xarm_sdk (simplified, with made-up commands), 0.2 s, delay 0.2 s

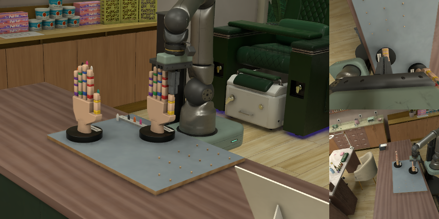R 236 -340 197, -1 -1 -100, -13 -99 1, 2. Base. Camera 1435 -1541 670, -68 66 -30, 69 72 3
arm.set_servo_cartesian([235.7, -340.3, 196.9, 179.4, 0.5, -7.6])
arm.set_gripper_position(12)
base.move(0.0, 0.0, 0.0)

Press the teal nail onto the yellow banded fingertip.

arm.set_servo_cartesian([235.9, -340.8, 183.7, 179.9, 0.5, -7.6])
arm.set_gripper_position(2)
